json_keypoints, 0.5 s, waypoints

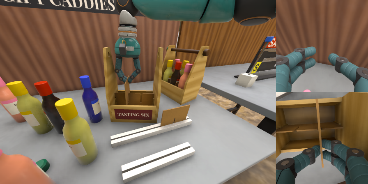R 539 -127 148, 1 5 -100, 41 91 5, 0, tips 0 -9 145, 12 5 146, -12 6 146. L 659 262 332, 91 9 -41, 10 -99 0, 22, tips 0 20 145, 12 -19 147, -12 -19 146. Base. Head -22 29. Camera 192 -34 283, 81 -33 -48, -37 -93 0
{"right": {"points": [537.4, -133.0, 267.7, 535.1, -135.8, 147.3, 543.4, -117.6, 148.4], "thumb": [0.0, -8.9, 144.5], "index": [11.5, 5.0, 145.7], "middle": [-11.5, 5.6, 146.4]}, "left": {"points": [549.5, 251.1, 380.2, 660.8, 241.4, 331.7, 656.4, 283.2, 331.5], "thumb": [0.0, 20.2, 145.1], "index": [11.5, -18.7, 146.8], "middle": [-11.5, -19.0, 146.5]}, "base": [0.0, 0.0, 0.000], "head": [-0.381, 0.500]}

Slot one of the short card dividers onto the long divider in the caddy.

{"right": {"points": [534.8, -130.9, 235.6, 532.5, -133.8, 115.3, 540.7, -115.6, 116.3], "thumb": [0.0, 9.1, 134.9], "index": [11.5, -10.5, 138.0], "middle": [-11.5, -10.4, 138.4]}, "left": {"points": [549.7, 251.0, 380.0, 661.0, 241.5, 331.4, 656.7, 283.0, 331.3], "thumb": [0.0, 19.9, 145.0], "index": [11.5, -19.3, 146.7], "middle": [-11.5, -19.2, 146.4]}}
